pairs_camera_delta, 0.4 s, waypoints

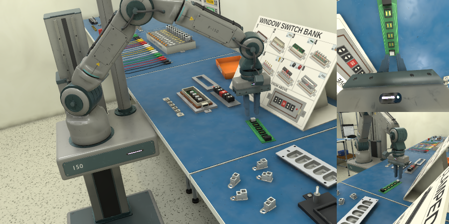R 273 -3 1187, 12 88 45, -98 18 -8, 20. Base. Camera 601, -12 -89 -45

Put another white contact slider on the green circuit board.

position x=-92 y=-63 z=+99 rotation rx=-0.7 ry=-4.7 rz=-2.4 | base forward=+0 left=+0 turn_left=+0.0
